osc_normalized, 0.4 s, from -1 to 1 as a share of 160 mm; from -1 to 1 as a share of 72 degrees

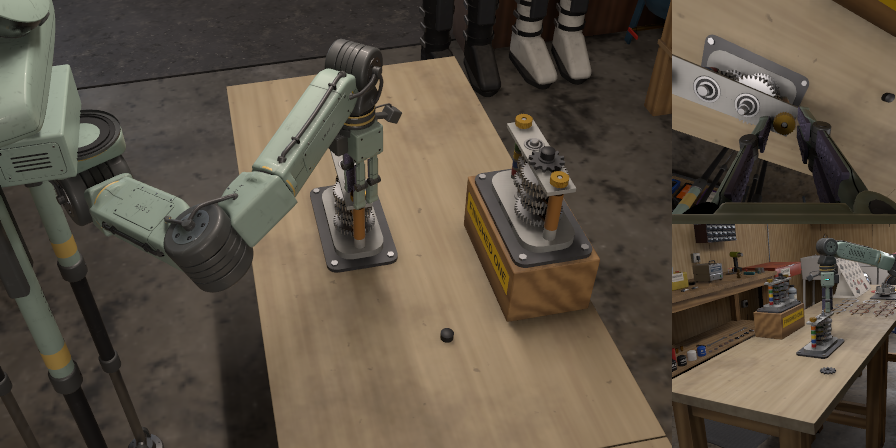R 663 -61 156, 0 0 -100, 38 -93 0, 34. Base. Camera 459 -1108 1054, 11 73 -68, 98 -19 -4

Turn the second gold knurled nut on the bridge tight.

[-0.001, 0.002, 0.000, 0.002, 0.000, 0.034, 0.73, 0.000, 0.000, 0.000]
